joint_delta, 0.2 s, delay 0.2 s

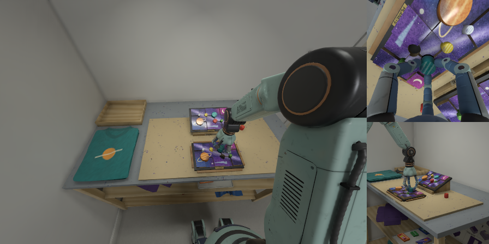R joints 4 20 118 0 33 -19, 406 -34 65, 1 -1 -100, 97 25 1, 32, tips 0 -25 146, 21 12 146, -21 12 146. Torso joints 270. Base. Camera 52 205 678, 68 -4 -74, -6 -100 0

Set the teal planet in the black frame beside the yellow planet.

R500510501500488500485t500502499i497498499m503498499
